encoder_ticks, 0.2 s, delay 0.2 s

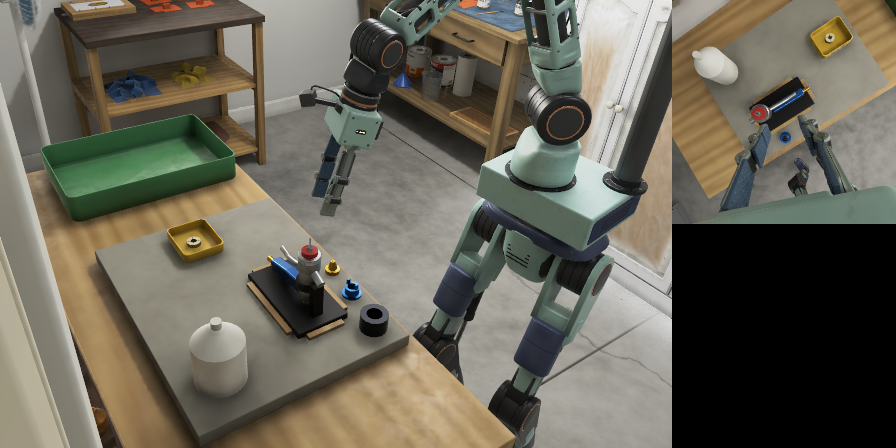R joints 41 15 30 108 -17 44 -156, 517 -143 1095, 24 -12 -96, -43 -90 1, 51. Torso joints 404. Base. Camera 1143 560 1698, -56 -60 -58, -75 66 4
2510,2224,2393,3280,1857,2551,267,51,404,0,0,2048

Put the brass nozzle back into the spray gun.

2574,2216,2371,3412,1866,2424,197,51,404,0,0,2048
